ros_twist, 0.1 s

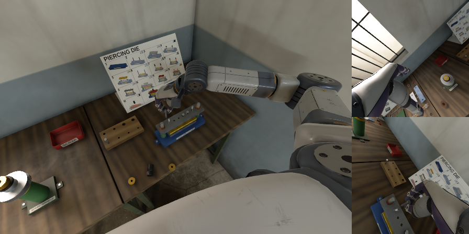R 499 -157 1027, 0 0 -100, 76 64 0, 3, tips 15 37 124, 24 58 125, 7 54 125, -10 42 58, -22 41 53. L 358 514 1380, 0 0 -100, -100 0 0, 96, tips 15 12 123, 21 -106 124, 4 -106 125, -13 -107 122, -28 -104 102. Base. Head -24 53. Camera 118 -31 1513, 55 -24 -80, -41 -91 0

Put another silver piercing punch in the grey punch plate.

right_twist: {linear: {x: -0.031, y: -0.131, z: -0.017}, angular: {x: 0.00, y: 0.00, z: 0.00}}
right_gripper: {position: 0.000}
right_thumb: {thumb_x: 0.000, thumb_y: 0.000, thumb_z: 0.000}
right_index: {index_x: 0.000, index_y: 0.000, index_z: 0.000}
right_middle: {middle_x: 0.000, middle_y: 0.000, middle_z: 0.000}
right_ring: {ring_x: 0.000, ring_y: 0.000, ring_z: 0.000}
right_little: {little_x: 0.000, little_y: 0.000, little_z: 0.000}
left_twist: {linear: {x: 0.000, y: 0.000, z: 0.000}, angular: {x: 0.00, y: 0.00, z: 0.00}}
left_gripper: {position: 0.096}
left_thumb: {thumb_x: 0.000, thumb_y: 0.000, thumb_z: 0.000}
left_index: {index_x: 0.000, index_y: 0.000, index_z: 0.000}
left_middle: {middle_x: 0.000, middle_y: 0.000, middle_z: 0.000}
left_ring: {ring_x: 0.000, ring_y: 0.000, ring_z: 0.000}
left_little: {little_x: 0.000, little_y: 0.000, little_z: 0.000}
cmd_vel: {linear: {x: 0.000, y: 0.000}, angular: {z: 0.00}}
head: {pan: 0.00, tilt: 0.00}
